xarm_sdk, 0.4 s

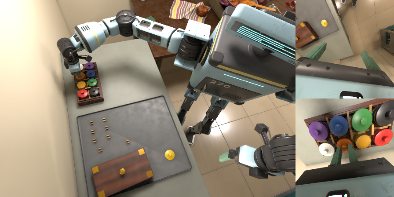R 221 -788 92, 0 0 -100, 81 58 0, 21. L 480 20 356, 0 0 -100, 0 100 0, 110. Base. Camera 657 -293 946, -45 -8 -89, -32 94 8
right.set_servo_cartesian([221.2, -788.4, 91.9, 179.9, 0.1, 125.5])
right.set_gripper_position(161)
left.set_servo_cartesian([480.4, 19.9, 356.0, -179.7, 0.1, -179.9])
left.set_gripper_position(850)
base.move(0.0, 0.0, 0.0)

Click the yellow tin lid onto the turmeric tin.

right.set_servo_cartesian([242.2, -732.9, 125.0, 179.9, 0.1, 125.5])
right.set_gripper_position(215)
left.set_servo_cartesian([480.2, 20.4, 355.9, -179.7, 0.1, -179.8])
